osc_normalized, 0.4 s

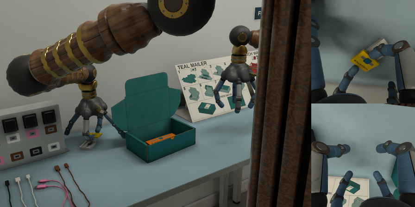R 455 -289 153, 0 0 -100, 63 77 0, 95, tips 0 -57 178, 58 0 178, -1 57 178, -57 0 179. L 749 240 35, 3 -3 -100, -75 66 -5, 43, tips 0 33 163, 131 0 169, 0 -29 164, -131 0 169. Base. Camera -405 577 590, 82 -46 -34, -50 -87 -4

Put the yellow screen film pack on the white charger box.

[-0.001, 0.005, 0.002, 0.000, 0.000, 0.000, 0.02, 0.000, 0.000, 0.000, 0.000, 0.000, 0.000, 0.000, 0.000, 0.000, 0.000, 0.000, 0.000, -0.124, 0.200, 0.001, -0.068, -0.077, -0.168, 0.72, 0.000, 0.000, 0.000, -0.058, 0.000, 0.028, 0.000, 0.000, 0.000, 0.055, 0.000, 0.027, 0.000, 0.000, 0.000]
